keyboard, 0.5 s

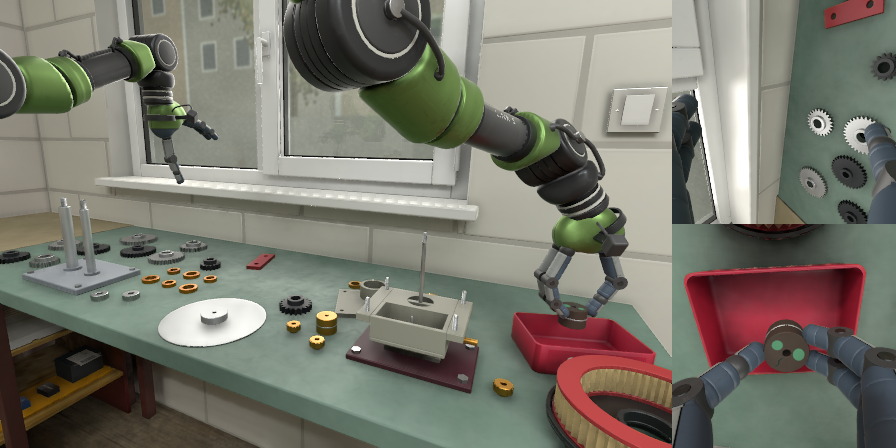R 366 229 513, 0 100 0, -99 0 10, 28, tips 0 -23 145, 12 23 147, -12 23 146. L -347 27 915, 28 72 63, -32 69 -65, 126, tips 0 75 145, 12 -74 147, -12 -74 147. Base. Camera 315, 0 21 98, 100 -2 0

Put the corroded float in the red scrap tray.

R> d3 f27 s21 x14
